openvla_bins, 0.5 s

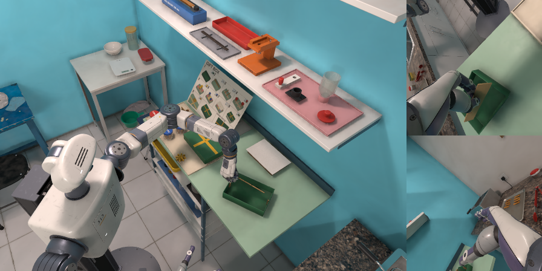R 5 408 955, 68 -56 48, 73 45 -51, 96, tips 15 -12 123, 21 106 124, 4 106 125, -13 107 122, -28 104 102. L 152 191 1381, 57 50 65, 58 -81 11, 0, tips 14 -39 124, 23 -54 125, 6 -53 125, -10 -43 56, -22 -42 51. Camera 1248, 1 -68 -74

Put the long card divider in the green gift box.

128 128 128 128 128 128 255 128 128 128 128 128 128 128 128 128 128 128 128 128 128 128 141 136 127 59 105 139 0 128 128 128 128 128 128 128 128 128 128 128 128 128 128 128
